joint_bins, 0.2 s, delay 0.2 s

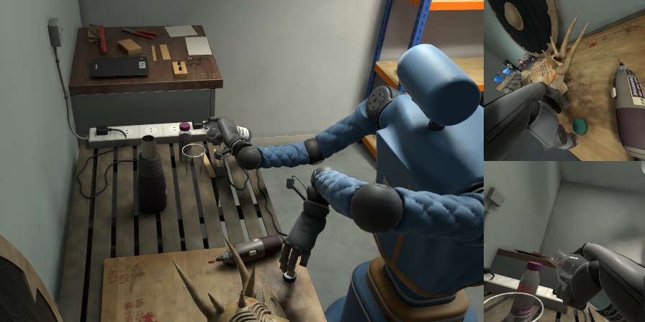R joints 39 29 -25 102 -56 -101 92, 608 -472 97, 47 -69 -55, -12 -67 74, 10, tips 17 29 121, 25 61 122, 6 50 122, -13 54 118. L joints 124 10 -117 118 -98 94 -25, 476 86 52, 0 0 -100, -64 -77 0, 52, tips 17 -12 124, 27 -81 125, 6 -81 125, -13 -40 66. Torso joints 201. Camera 826 885 961, -20 -79 -58, -98 20 5

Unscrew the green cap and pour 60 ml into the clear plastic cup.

129 128 128 128 129 128 127 0 128 128 128 128 128 128 128 128 128 128 128 128 140 142 135 143 125 124 102 138 128 128 128 128 128 128 128 128 128 128 128 128 128
